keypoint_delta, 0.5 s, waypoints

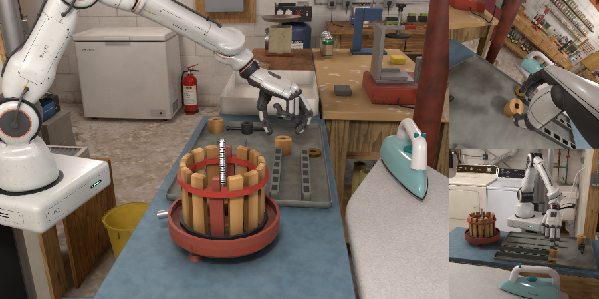R 165 454 1269, 9 100 -1, 99 -9 -14, 64, tips 21 24 177, 34 109 178, 9 110 178, -14 58 93, -31 56 85. Base. Camera 538, -1 38 93, 100 2 0

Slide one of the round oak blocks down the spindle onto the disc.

R500535497499499502499500501t500500499i500500500m500500500l500500500 B500500500
